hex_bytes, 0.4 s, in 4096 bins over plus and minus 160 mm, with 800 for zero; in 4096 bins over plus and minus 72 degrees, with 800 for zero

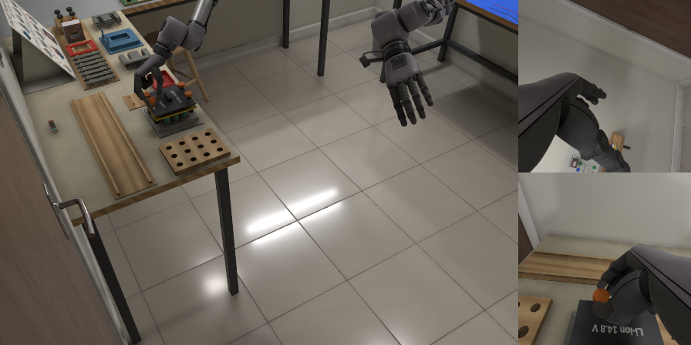R -363 859 1267, 12 88 -46, -97 0 -26, 18, tips 15 31 124, 22 65 125, 5 63 125, -12 43 55, -28 40 51. L 333 659 887, 39 78 -49, 32 39 87, 96, tips 15 12 123, 26 -105 124, 5 -106 125, -16 -106 122, -40 -102 103. Base. Camera 1778, -1 69 73, 100 2 0

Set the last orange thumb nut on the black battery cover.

8077F982180481180CF62800800800800800800800800800800800800800800800800800800800800800000800800800800800800800800800800800800800800800800800800
